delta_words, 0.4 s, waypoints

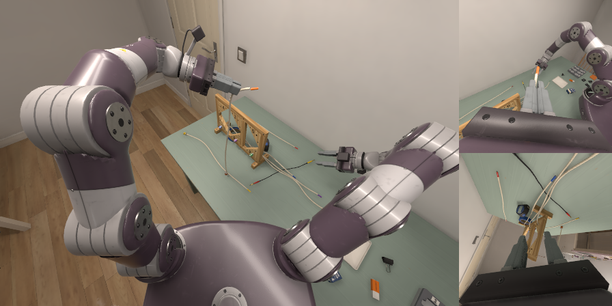R 401 605 409, -63 60 48, -28 41 -87, 36. L 17 274 429, 92 39 -2, -6 9 -99, 4. Base. Head 0 54. Camera 825, 0 81 59, 100 0 0

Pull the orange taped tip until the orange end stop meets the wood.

R left 57 up 8 away 56 tipaway 13 ccw 13 tipright 2 L left 74 down 23 away 52 tipnear 7 ccw 12 tipleft 1 close 4 B500500500
